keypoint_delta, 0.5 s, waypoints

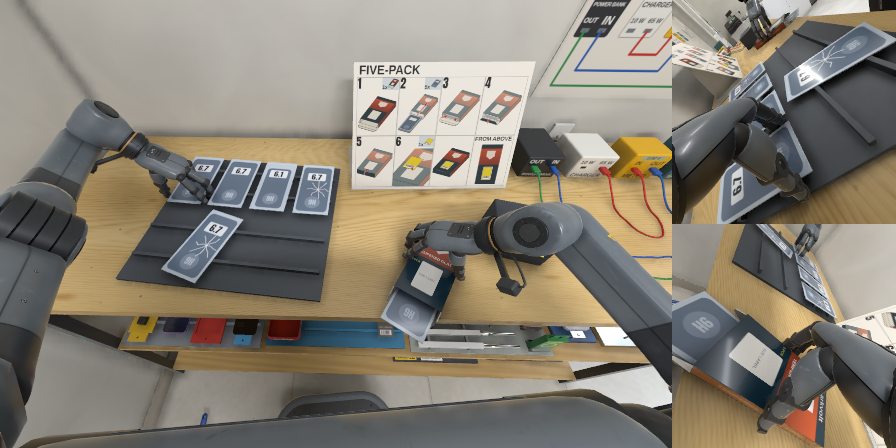R 207 508 285, 4 100 6, -84 0 54, 96, tips 17 -14 122, 29 102 125, 6 100 125, -17 99 121. L -385 507 481, 1 100 3, -99 1 11, 92, tips 17 8 123, 29 -101 125, 6 -101 124, -13 -40 66. Base. Head -4 53. Camera 534, 0 80 61, 100 0 0

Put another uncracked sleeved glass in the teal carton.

R500504500490499506512500494t501514504i502496501m499499500r497499500 L500500500521500499479501503t500491501i500505500m500506500r500500500 B500500500
